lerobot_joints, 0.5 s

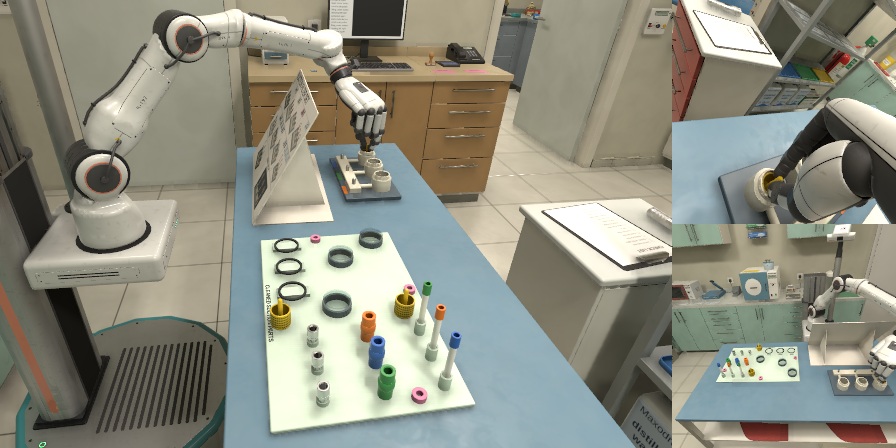R joints -28 35 68 -67 86 64, 740 204 75, 3 -5 -100, 65 -76 6, 0, tips 22 55 176, 23 80 178, 9 64 89, -14 61 79, -31 59 73. Torso joints 405. Base. Camera 439 -991 541, 15 84 -52, 99 -16 4
{"j1.pos": -28.1, "j2.pos": 34.8, "j3.pos": 68.2, "j4.pos": -66.7, "j5.pos": 85.8, "j6.pos": 64.0, "grip.pos": 0, "thumb_x.pos": 22.0, "thumb_y.pos": 54.9, "thumb_z.pos": 175.8, "index_x.pos": 23.4, "index_y.pos": 80.2, "index_z.pos": 177.5, "middle_x.pos": 9.4, "middle_y.pos": 64.1, "middle_z.pos": 89.1, "ring_x.pos": -14.2, "ring_y.pos": 61.2, "ring_z.pos": 79.2, "little_x.pos": -31.1, "little_y.pos": 59.0, "little_z.pos": 72.6, "t1.pos": 405.0, "forward.pos": 0.0, "left.pos": 0.0, "turn_left.pos": 0.0}

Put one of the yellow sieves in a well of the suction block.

{"j1.pos": -28.1, "j2.pos": 34.9, "j3.pos": 68.2, "j4.pos": -66.6, "j5.pos": 85.8, "j6.pos": 64.0, "grip.pos": 12, "thumb_x.pos": 20.8, "thumb_y.pos": 39.5, "thumb_z.pos": 176.8, "index_x.pos": 20.3, "index_y.pos": 93.5, "index_z.pos": 178.7, "middle_x.pos": 8.4, "middle_y.pos": 63.0, "middle_z.pos": 99.4, "ring_x.pos": -14.0, "ring_y.pos": 58.4, "ring_z.pos": 89.0, "little_x.pos": -31.1, "little_y.pos": 56.5, "little_z.pos": 78.4, "t1.pos": 404.9, "forward.pos": 0.0, "left.pos": 0.0, "turn_left.pos": 0.0}
